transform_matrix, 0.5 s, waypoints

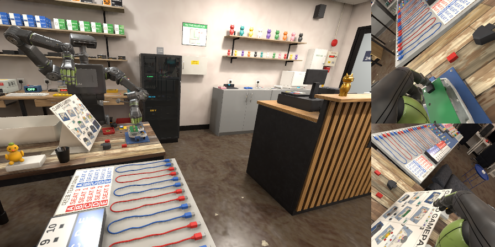R 424 -44 1106, 0 0 -100, 100 0 0, 96, tips 15 -12 123, 21 106 124, 4 106 125, -13 107 122, -28 104 102. L 579 291 819, -1 1 -100, -100 6 1, 70, tips 15 11 123, 15 -102 125, 6 -45 63, -10 -43 56, -22 -42 51. Base. Camera 1747 138 1244, -86 40 -32, 41 91 4
right matrix: 0.000 1.000 -0.001 0.424 1.000 0.000 -0.002 -0.044 -0.002 -0.001 -1.000 1.106; gripper: 0.096; thumb: 0.015 -0.012 0.123; index: 0.021 0.106 0.124; middle: 0.004 0.106 0.125; ring: -0.013 0.107 0.122; little: -0.028 0.104 0.102
left matrix: -0.064 -0.998 -0.006 0.579 -0.998 0.064 0.008 0.291 -0.008 0.006 -1.000 0.819; gripper: 0.070; thumb: 0.015 0.011 0.123; index: 0.015 -0.102 0.125; middle: 0.006 -0.045 0.063; ring: -0.010 -0.043 0.056; little: -0.022 -0.042 0.051
base: 0.000 0.000 0.000

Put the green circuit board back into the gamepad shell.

right matrix: 0.000 1.000 -0.001 0.424 1.000 0.000 -0.001 -0.044 -0.001 -0.001 -1.000 1.106
left matrix: -0.056 -0.998 0.005 0.580 -0.998 0.056 0.020 0.291 -0.020 -0.004 -1.000 0.812; gripper: 0.054; thumb: 0.016 -0.005 0.127; index: 0.016 -0.086 0.128; middle: 0.006 -0.045 0.064; ring: -0.010 -0.044 0.055
